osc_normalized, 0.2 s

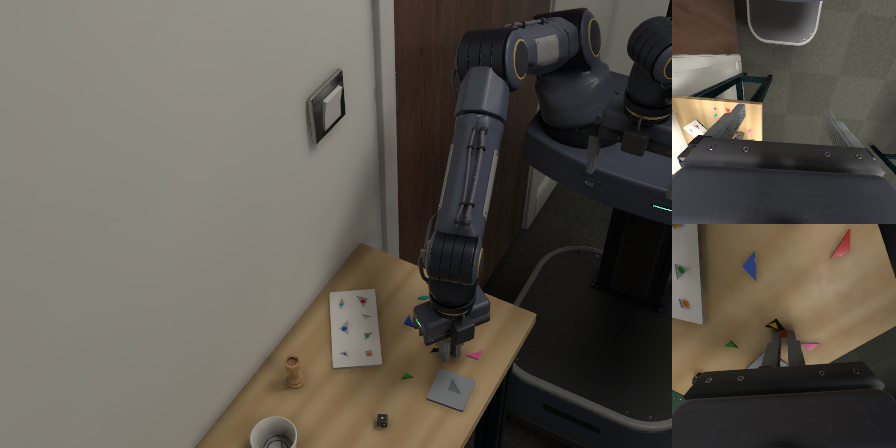R 629 -138 13, 0 0 -100, -82 57 0, 9. L 376 28 261, 0 0 -100, 0 100 0, 110. Camera 1375 204 1133, -57 -42 -71, -53 84 -7

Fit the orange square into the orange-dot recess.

[-0.003, 0.001, -0.001, 0.000, 0.000, 0.000, 0.86, 0.000, 0.000, 0.000, 0.000, 0.000, 0.000, -1.00]
